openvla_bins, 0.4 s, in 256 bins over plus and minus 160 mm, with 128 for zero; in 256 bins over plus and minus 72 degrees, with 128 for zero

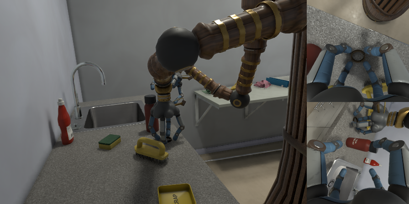R 61 -42 1250, -41 73 -55, -84 -54 -9, 127, tips 0 -74 179, 73 0 179, 0 73 179, -73 0 179. L 61 163 1042, 7 96 26, 97 0 -24, 58, tips 0 39 179, 39 0 179, 0 -39 179, -39 0 179. Camera 453, -7 -96 -26

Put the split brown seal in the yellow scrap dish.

128 128 128 128 128 128 166 128 128 128 128 128 128 128 128 128 128 128 128 128 128 128 128 128 128 58 128 121 128 120 128 128 128 135 128 134 128 128
